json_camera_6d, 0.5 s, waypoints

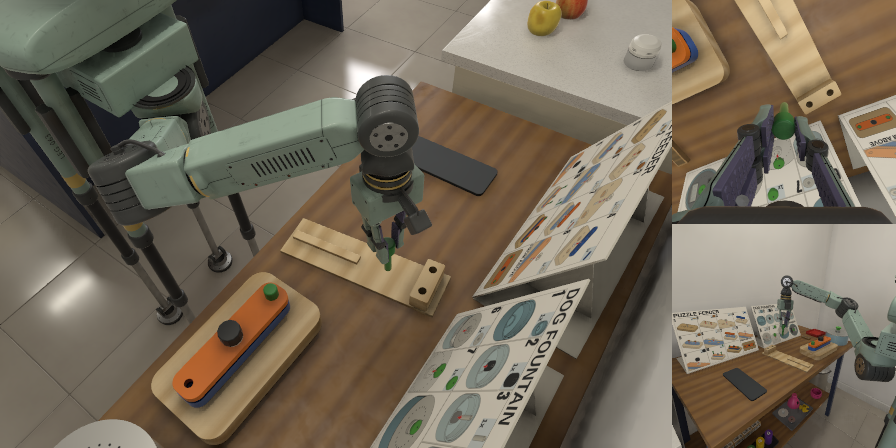R 78 27 778, 9 61 79, 87 -43 23, 22. Base. Camera 1689, -8 -60 -80
{"arm": {"position": [0.078, 0.027, 0.778], "rotation": [-0.481, -0.671, 0.564, 0.872, -0.429, 0.234], "gripper": 0.022}, "base": [0.000, 0.000, 0.000]}

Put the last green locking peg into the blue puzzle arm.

{"arm": {"position": [-0.093, 0.104, 0.729], "rotation": [-0.482, -0.675, 0.559, 0.873, -0.426, 0.238], "gripper": 0.016}, "base": [0.000, 0.000, 0.000]}
